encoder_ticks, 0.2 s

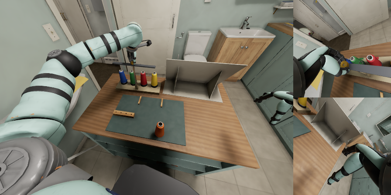R joints 102 95 -92 123 -121 60 -146, 488 -292 233, 0 0 -100, 99 15 0, 81, tips 13 -10 103, 18 89 104, 3 90 105. L joints 91 59 -68 75 95 -114 122, 642 330 253, 0 0 -100, -62 -78 0, 19, tips 14 -24 104, 19 -55 105, 5 -56 105. Torso joints 235. Base. Camera 143 29 558, 61 27 -74, 36 -93 -5
3203,3131,1006,3448,675,2734,383,81,13,-10,103,18,89,104,3,90,105,3081,2725,1272,2903,3131,755,3431,19,14,-24,104,19,-55,105,5,-56,105,235,0,0,2048

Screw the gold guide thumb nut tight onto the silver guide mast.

3204,3131,1006,3448,676,2735,382,81,13,-10,103,18,89,104,3,90,105,3012,2796,1350,2975,3068,963,3079,3,13,-34,101,19,-50,104,5,-50,104,235,0,0,2048
